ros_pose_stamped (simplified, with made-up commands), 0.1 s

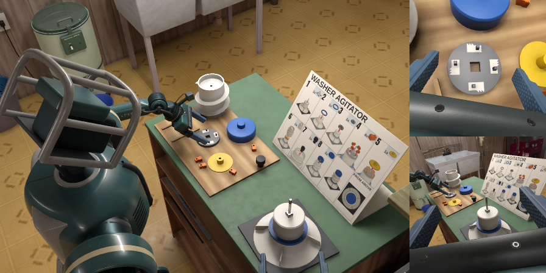R 415 -276 336, 36 93 -6, 93 -36 11, 110. L 411 443 58, 68 -16 -72, -23 -97 0, 103. Base. Camera 164 -701 1202, 15 69 -71, 95 -29 -8
right_pose: {position: {x: 0.4148, y: -0.2761, z: 0.3365}, orientation: {x: -0.580, y: -0.443, z: -0.585, w: 0.354}}
right_gripper: {position: 0.1100}
left_pose: {position: {x: 0.4113, y: 0.4430, z: 0.0583}, orientation: {x: 0.921, y: -0.107, z: 0.372, w: 0.042}}
left_gripper: {position: 0.1030}
base: {forward: 0.0000, left: 0.0000, turn_left: 0.000}

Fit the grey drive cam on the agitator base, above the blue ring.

left_pose: {position: {x: 0.4188, y: 0.4410, z: 0.0393}, orientation: {x: 0.921, y: -0.108, z: 0.372, w: 0.042}}
base: {forward: -0.0002, left: 0.0000, turn_left: 0.000}
